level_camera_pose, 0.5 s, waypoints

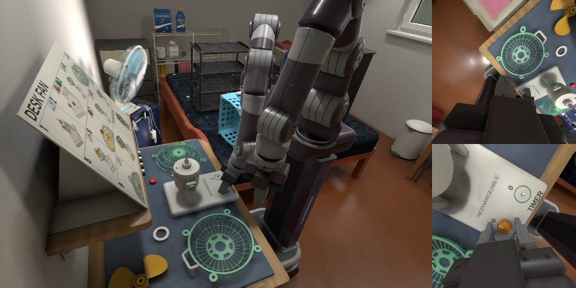R 78 694 678, -23 96 14, 50 -1 87, 46. L 140 471 421, 1 100 0, -89 1 45, 0. Base. Camera 754, 3 58 81, 100 -6 0
R519674420477596514550499587046 L535618355501600500411501545000 B500500500

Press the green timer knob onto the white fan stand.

R517658420475596510535499594046 L535618355501600500411501545005
